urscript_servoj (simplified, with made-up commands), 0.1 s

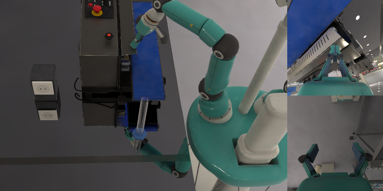R joints -16 33 45 -20 107 11, 524 -198 300, 0 0 -100, 0 100 0, 96. L joints 44 -24 100 -30 74 1, 177 535 296, 0 37 -93, -71 65 26, 0. Torso joints 530. Camera -933 682 1380, 61 -12 -78, -7 -99 9
right: servoj([-0.2735, 0.5687, 0.7912, -0.3502, 1.8618, 0.1851])
right: rq_move(0)
left: servoj([0.7751, -0.4235, 1.7465, -0.5170, 1.2957, 0.0208])
left: rq_move(255)
set_torso([0.530])

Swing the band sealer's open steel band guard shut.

right: servoj([-0.2748, 0.5697, 0.7901, -0.3506, 1.8624, 0.1861])
left: servoj([0.7822, -0.4227, 1.7539, -0.5171, 1.2839, 0.0194])
